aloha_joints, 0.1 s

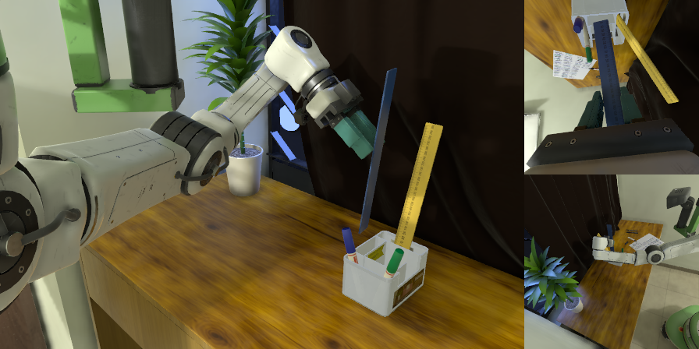R joints -77 72 22 34 -72 -107 88, 725 520 284, 60 -46 -66, 61 79 0, 33. Torso joints 406. Camera 556 -260 579, -2 91 -41, 100 2 -2
[-1.336, 1.250, 0.391, 0.590, -1.265, -1.872, 1.528, 0.35, 0.406]

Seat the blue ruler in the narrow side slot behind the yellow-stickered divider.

[-1.328, 1.216, 0.403, 0.588, -1.295, -1.844, 1.540, 0.29, 0.406]
